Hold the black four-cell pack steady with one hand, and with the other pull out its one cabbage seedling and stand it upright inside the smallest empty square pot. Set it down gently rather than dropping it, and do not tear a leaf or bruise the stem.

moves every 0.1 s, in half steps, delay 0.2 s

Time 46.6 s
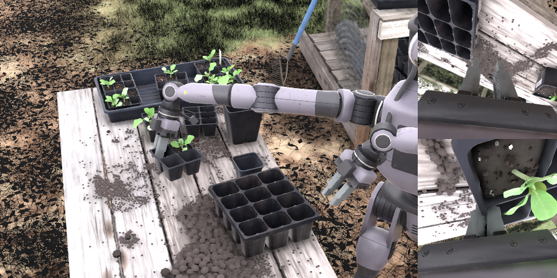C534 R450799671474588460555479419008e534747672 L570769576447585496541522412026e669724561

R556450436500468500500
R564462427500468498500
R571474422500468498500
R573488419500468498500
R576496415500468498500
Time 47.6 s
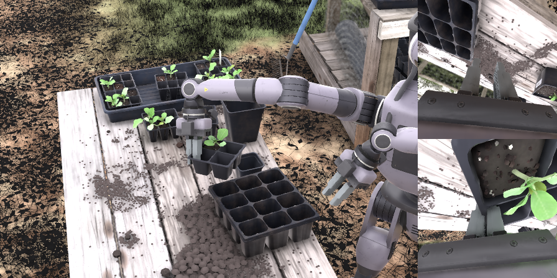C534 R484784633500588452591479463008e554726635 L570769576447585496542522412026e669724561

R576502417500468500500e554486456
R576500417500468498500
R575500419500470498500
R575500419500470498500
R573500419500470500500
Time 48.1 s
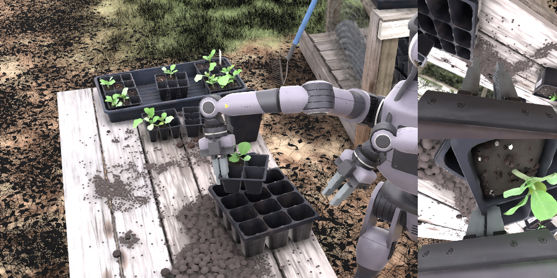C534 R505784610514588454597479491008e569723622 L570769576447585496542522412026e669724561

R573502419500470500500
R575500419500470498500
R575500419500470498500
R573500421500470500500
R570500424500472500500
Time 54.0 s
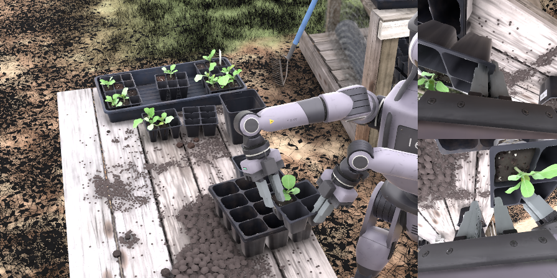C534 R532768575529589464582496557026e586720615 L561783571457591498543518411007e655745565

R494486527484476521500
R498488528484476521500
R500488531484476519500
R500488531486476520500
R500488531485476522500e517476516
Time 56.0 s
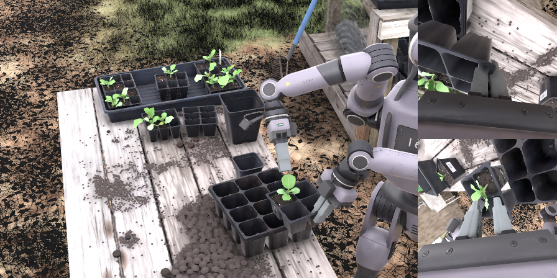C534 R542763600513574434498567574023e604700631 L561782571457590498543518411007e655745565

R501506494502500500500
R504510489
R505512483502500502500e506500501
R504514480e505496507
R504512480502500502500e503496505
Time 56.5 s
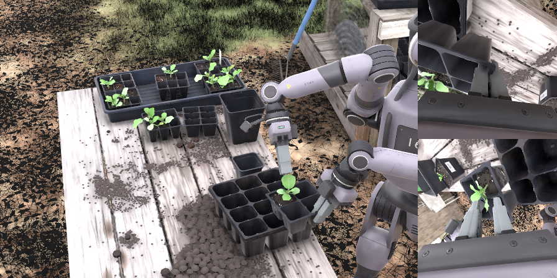C534 R543765598512575435497566575023e605701630 L561783571457591498543518411007e655745565

R504508482e501496504
R503506486e499496504
R502504490e498498502
R499504494
hold
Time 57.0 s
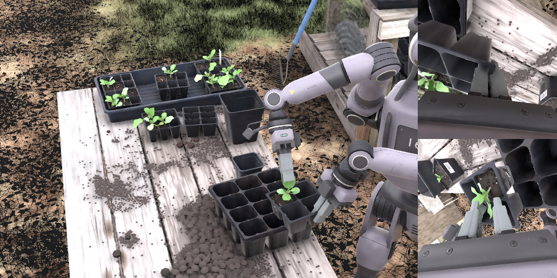C534 R544768593511575435497565576023e605700631 L561782571457590498542518411007e655744565

R500500500
R502498500500500500486
hold
R500500500
hold
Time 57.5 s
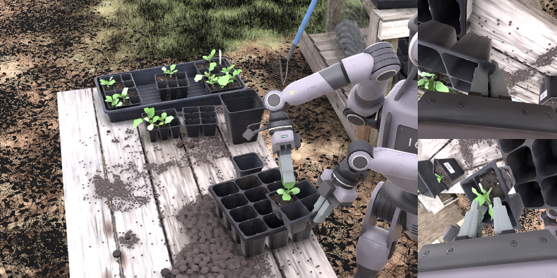C534 R544768593511575435497565576023e605700631 L561782571457590498543518411007e655744565

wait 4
R500498500
R500496500
R500490500
R500484500
R498478500
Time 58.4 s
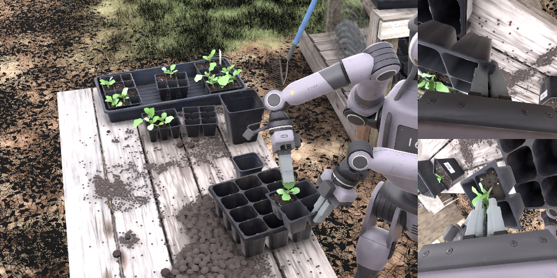C534 R544767593511575435497565576009e605700631 L561782571457590499542519411007e655744565

R498472500
R500468498
R500464500
R498462500
R498464500
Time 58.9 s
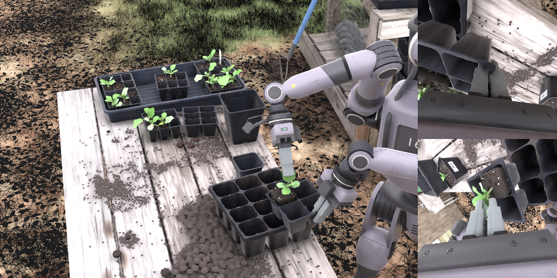C534 R544760593511576436497565576009e607699633 L561782571457590499542519411007e655744565

R496466507
R494470519
R487482542
R483494566500502500500e485484532
R477500583500502502500e480480541
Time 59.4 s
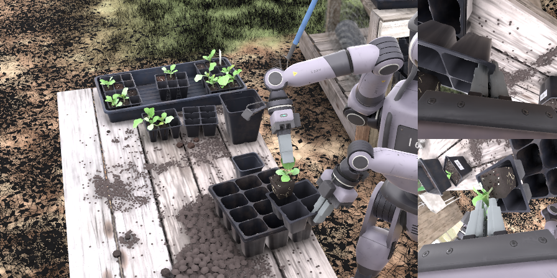C534 R543751596511576436497565576009e607696636 L561782571457590499542519411007e655744565

R476506591e474488527
R477510595500500502500e466494516
R475516595e462494519
R475520595500502502500e454500513
R475524595e450504514
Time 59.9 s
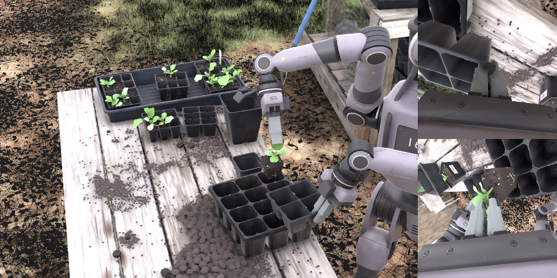C534 R537753620510575435497566575009e599693644 L561782571457590499542519411007e655744565

R475528595500500502500e442508515
R477530595500500502500e438506524
R477530595
R475530593500502502500
R477534585
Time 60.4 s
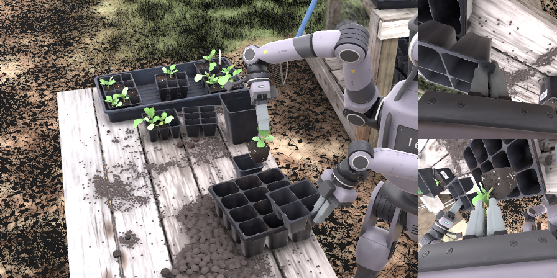C534 R530760646508575434497566575009e583694651 L561782571457590499542519411007e655744565

R481538574e443520529
R487542555e448524516
R491544537e460518516
R494534521500500502500
R498522510
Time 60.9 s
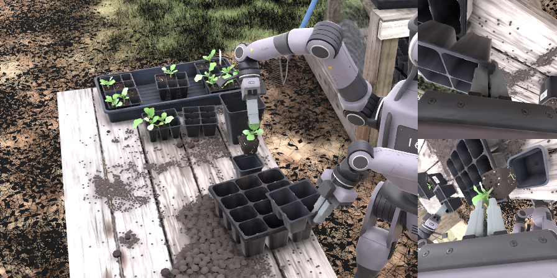C534 R525770666507575434497566575009e569698660 L561782571457590499542519411007e655745565

R500512502
hold
hold
hold
R500504500
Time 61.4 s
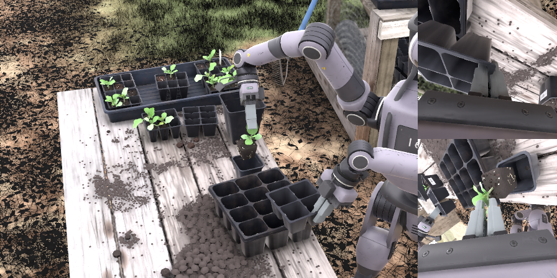C534 R525775668507575434496566575009e567699661 L561782571457590498542519411007e655744565

R500510500
R500520500
R500528500
R498534500
R498540502
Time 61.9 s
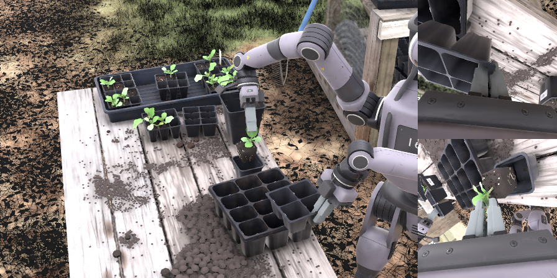C534 R525779668507575434496566575009e566700662 L561782571457590499542519411007e655745565

R500542500
R502544500
R500544500
R500540500
R500534500
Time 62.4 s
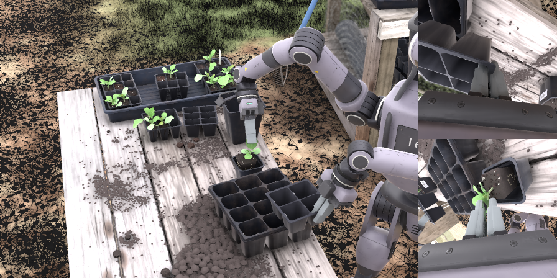C534 R524791668507575434496566575009e560704664 L561782571457590499542519411007e655744565

R500526500500502500500
R500520500
R500516500
R500512500
R500510500
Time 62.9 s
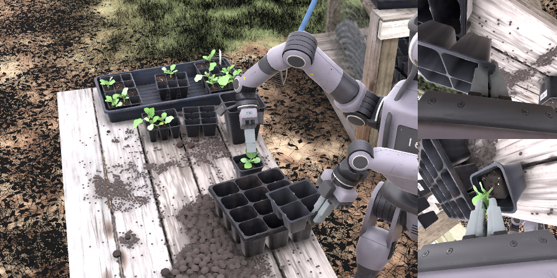C534 R524798668506575434497566575009e556707665 L561782571457590499542519411007e655744565

R500508502
hold
R500502500
hold
hold
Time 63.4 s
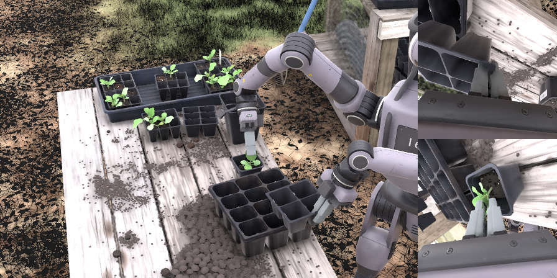C534 R524799668506575434497567575009e555708666 L561782571457590498542519411007e655744565

R500500500500500500511
hold
hold
hold
hold
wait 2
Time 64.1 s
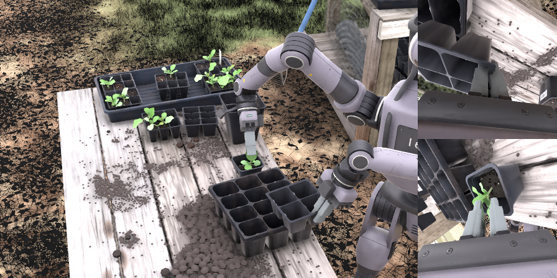C534 R524800668506575434497567575020e555708666 L561782571457590499542519411007e655745565

R500498498
hold
R500498498
R500498498
R500494502
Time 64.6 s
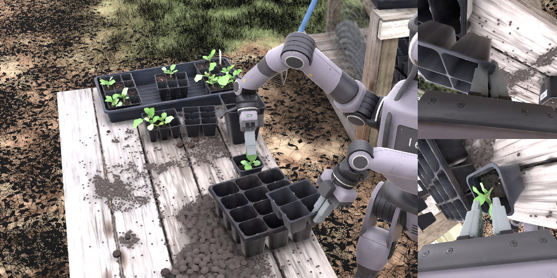C534 R524799668506575434497567575020e556708665 L561782571457590499542519411007e655744565

R498490508
R499482516
R498472520
R499464514503502496500
R502458500505504495503
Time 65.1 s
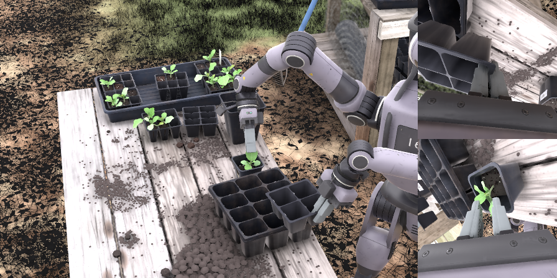C534 R524796670506575434497567575020e557707666 L561782571457590499542519411007e655744565

R506448473508510491500
R509442447511516488505
R510444431513518484500
R511452423514520482500
R510466418514522480500
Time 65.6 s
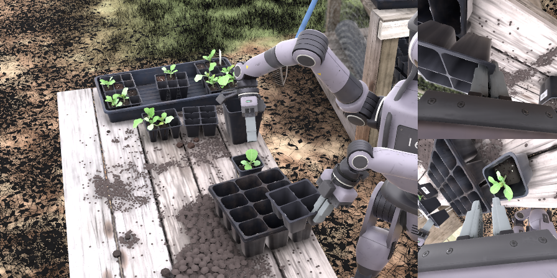C534 R525782664506579439509561579025e568702651 L561782571457590498542519411007e655744565

R509476416516524481500
R507484414516524479500
R507488416516526479500
R507490416516526479500
R507488416518524479500e540526453
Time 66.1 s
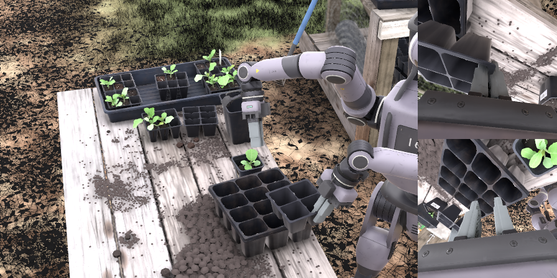C534 R528774641509586450537544582025e582706630 L561782571457590498543519411007e655744565

R509488414516524479500
R509488416516526481500
R509488416516526479500e521506486
R509486416516526479500e511490504
R507484416516524481500e504498501
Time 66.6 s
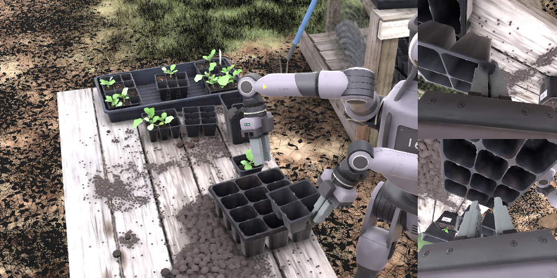C534 R530771617515591462562521576025e591712620 L561782571457590499542519411007e655745565

R509486416516524481500e494504499
R509488414518526479500e485512495
R509486416516526479500
R509488416516526481500
R510490418516526481500
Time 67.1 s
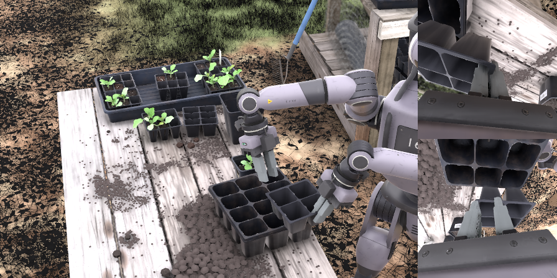C534 R532767594526593473580495560025e588715619 L561782571457590498542519411007e655745565

R513500427514522482500
R512508441509516485500
R510514461505510493500
R510516482503506496500
R505510493
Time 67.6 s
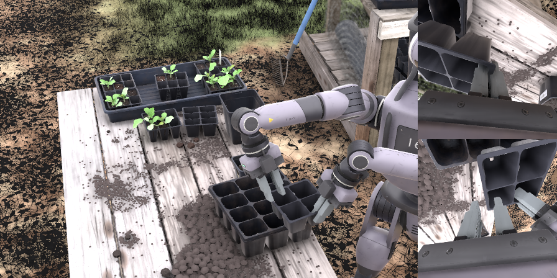C534 R535767575535591479587476543025e581723615 L561782571457590498542519411007e655745565

hold
hold
R500500500
hold
R502506498
R505514495
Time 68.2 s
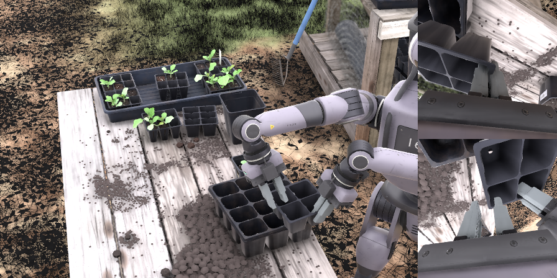C534 R536769573536591479588475541025e581723615 L561782571457590499542519411007e655745565

R510524492
R514534491
R516540491502500500500
R514540491
R514538491
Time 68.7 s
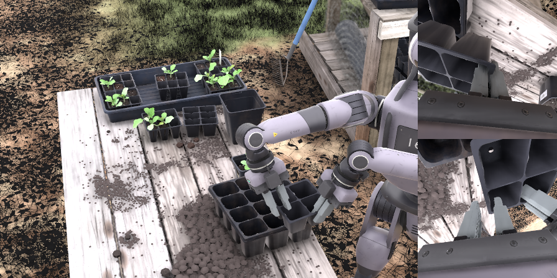C534 R539776571536591480588475541025e585726612 L561782571457590499542519411007e655745565

R514536493
R511526496
R507516497
hold
hold
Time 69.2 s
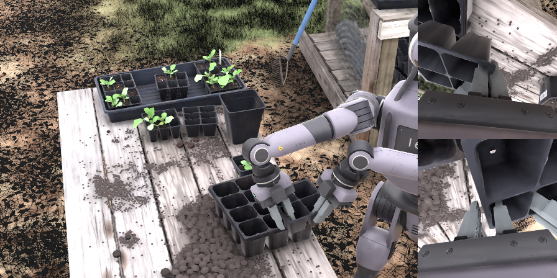C534 R542784569535591480588475541025e588728610 L561782571457590499542519411007e655745565

R500500500500500500475
hold
hold
hold
hold
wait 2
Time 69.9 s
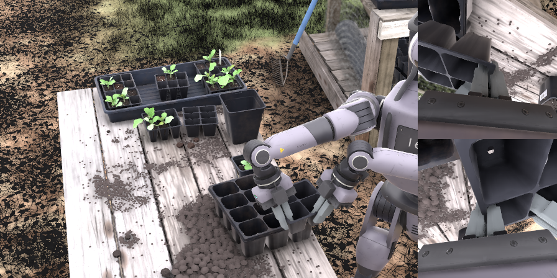C534 R542784569535591480588475541008e588729609 L561782571458591498543519412007e655745565

hold
L502500500498500502518
hold
R498498502500500498500 L502500500500502500500
hold
L498500500
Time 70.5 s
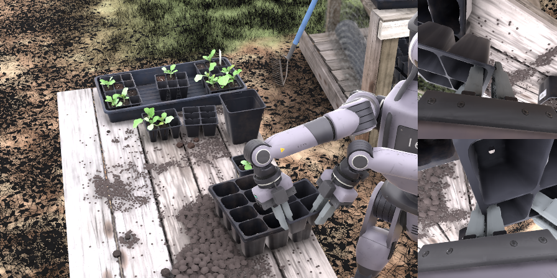C534 R542784569536591480588475541008e588729610 L561782571458591498543518411025e655745565

hold
L502496502
L506490501
L512476500
L518462500
R495500505500502500500 L529456498500500500507
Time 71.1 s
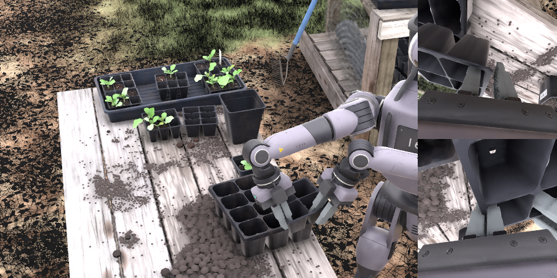C534 R542784569536591480588474541008e588729610 L562781571458591498542518411025e656743564

R486500518500506500500 L542454496
R470500537500514500500 L556454495500500500522
R453500560500522502500e483480515 L571460492
R442498574500528502500 L575464491500500500536
R434498583502530500500 L573470490
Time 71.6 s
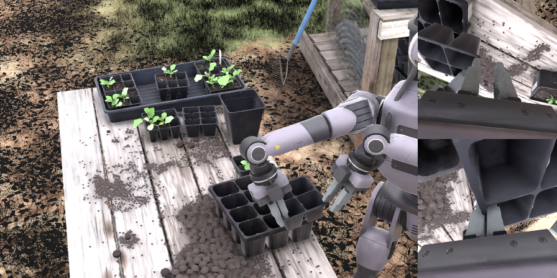C534 R537784575534591477591475534008e586726611 L573769571457590498542518411028e667736556

R432500586502532500500 L561478492500500498505
R432500586502532502500 L540486496
R432498586502532502500 L523492498
R429498588500532502500
R429500588500532502500e449492539
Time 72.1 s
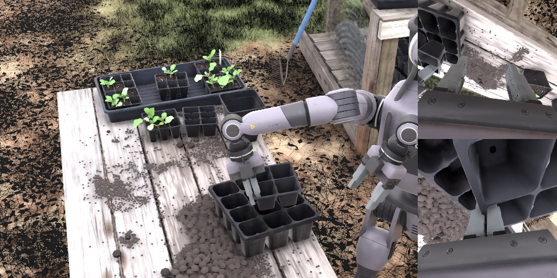C534 R519784598525592469597476506008e576723618 L589762569457590498542518411066e678733548

R432500586502534500500e449494541
R432498586502534500500
R431500588500532502500
R431500588500532502500
R429500588502532502500
